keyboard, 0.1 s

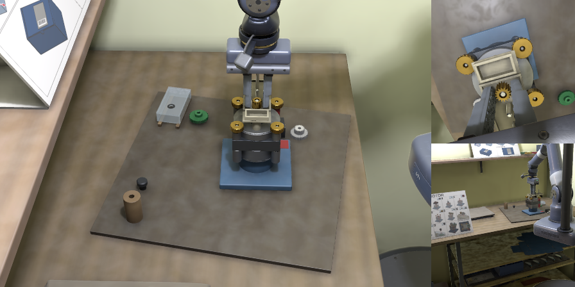R 62 765 1008, -1 100 0, -100 -1 5, 22. Camera 942, -1 65 76, 100 2 0

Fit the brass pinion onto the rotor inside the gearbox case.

> z2
